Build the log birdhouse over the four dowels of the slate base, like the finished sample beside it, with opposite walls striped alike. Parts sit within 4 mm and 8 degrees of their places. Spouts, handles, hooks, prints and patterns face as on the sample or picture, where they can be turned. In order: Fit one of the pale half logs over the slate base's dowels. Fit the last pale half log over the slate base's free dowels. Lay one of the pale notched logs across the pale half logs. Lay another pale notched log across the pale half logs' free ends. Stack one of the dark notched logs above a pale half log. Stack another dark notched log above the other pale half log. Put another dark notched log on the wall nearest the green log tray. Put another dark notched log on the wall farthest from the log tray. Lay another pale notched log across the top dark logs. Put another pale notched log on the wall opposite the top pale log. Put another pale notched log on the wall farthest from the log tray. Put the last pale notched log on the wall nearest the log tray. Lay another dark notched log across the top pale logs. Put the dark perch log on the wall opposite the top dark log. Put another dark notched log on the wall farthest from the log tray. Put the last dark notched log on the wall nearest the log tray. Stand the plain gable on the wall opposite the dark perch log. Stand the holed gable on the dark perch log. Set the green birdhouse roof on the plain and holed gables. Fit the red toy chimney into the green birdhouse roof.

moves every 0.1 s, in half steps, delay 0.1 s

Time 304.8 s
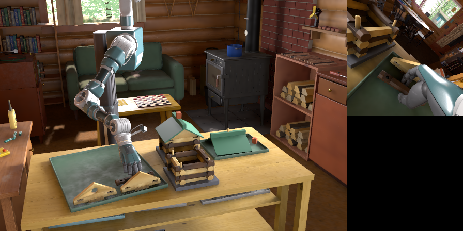C520 R457696607501600500546499411027t515526624i524568625m507568625r490540566l479539560e393638694

R504502505
hold
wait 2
R504502505
R506502506
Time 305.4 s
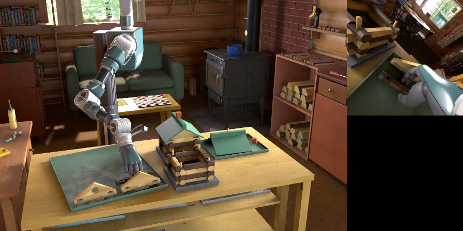C520 R457696607501600500546499411027t515526624i524568625m507568625r490540566l479539560e393638694

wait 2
R502502504
hold
Rt500504500i500496500m500496500
R502502504t500505500
Rt500505500i500496500m500496500
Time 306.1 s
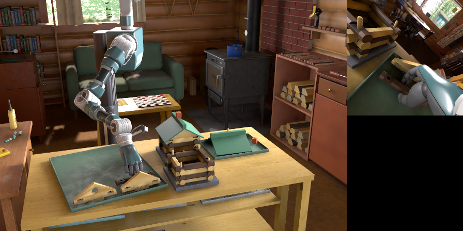C520 R458696607501600500546500411026t515526624i524567625m507568625r490540566l479539560e393638695

Rt500504500i500495500m500496500
R503502502t500499500i500501500m500495500
Rt500505498i499498499m499498499
R502496504t501512496i499496498m499497498r500500497l500501498
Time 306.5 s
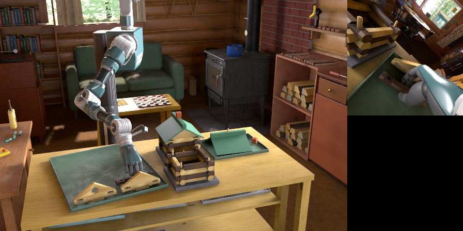C520 R458696607501600500546499411020t515528625i524564626m507563626r490540566l479539560e393638695

R501482506t502518495i499493498m499495497l501500497
R504462505t502515495r500500497l501501497
R507446504500496500500t501514496i499492498r500500497l501501497
R509440504500494500500r500500497
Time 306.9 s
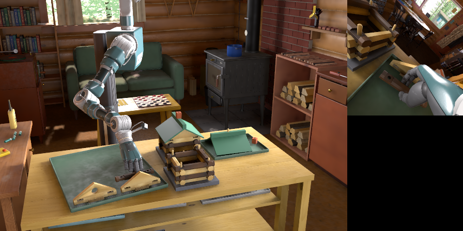C520 R458691607501600500547499412017t515531624i524564625m506564625r490540563l479540557e392637694

R513444506500490500500l500500498
R518450505500486500500r500500497l500500498
R523456505502482501500
R527462506502478501500r500501497l500501498
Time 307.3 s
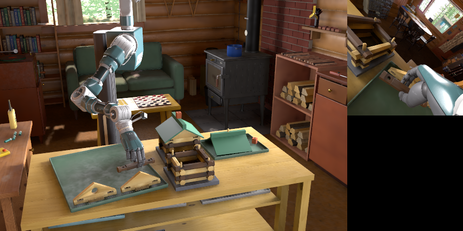C520 R460680608502600500554499416017t515531624i524563625m506564625r490540559l479540554e390633691

R532466506500474500500
R534470506500470500500
R539474506500466500500r499501499l500501498
R542478506500466500500
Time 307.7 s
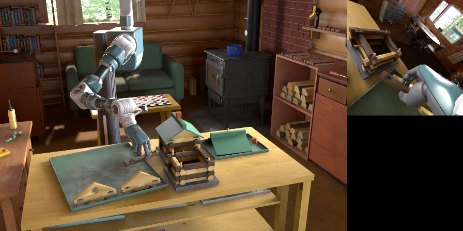C520 R467672608501600501572500430017t515531624i524563625m506564625r490541557l478541552e392627685

R542484506500464500500
R541488507500464500500r500501499
R542490508500462500500
R543490507500462500500
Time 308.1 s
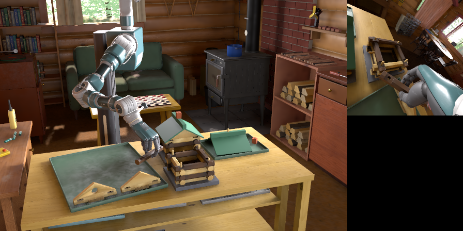C520 R475669609501600501586499448017t515531624i524563625m506564625r490542556l478542551e395624681

R543492507500462500500
R543494507500462500500
R542494508500462500500
R542492508500462500500
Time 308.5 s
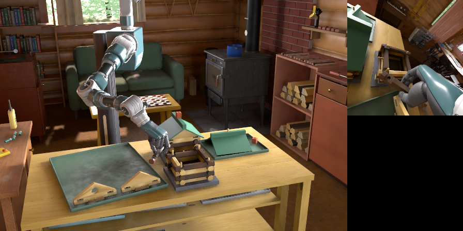C520 R484667609501600501597499474017t515531624i524563625m506564625r490542556l478542551e402621675

R542492508502462501500
R541492507502462501500
R539492509500462500500
R537494510500462500500
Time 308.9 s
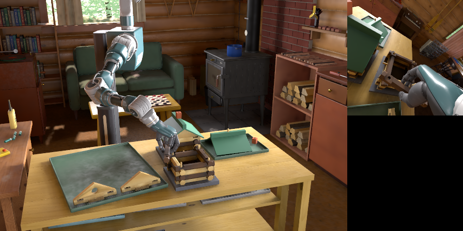C520 R492666610500600502600500502017t515531624i524563625m506564625r490542556l478542551e413617669

R535494508500464500500
R531498508500470500500
R521508509500478500500
R509514508500488500500
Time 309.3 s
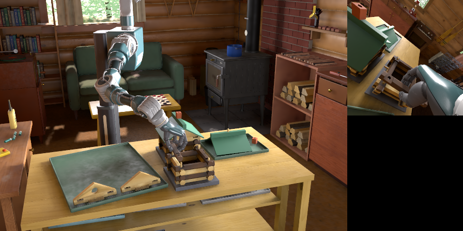C520 R500665610500600502597499526017t515531624i524563625m506564625r490542556l478542551e425613666

R502510508
R497504508498498499500
hold
hold
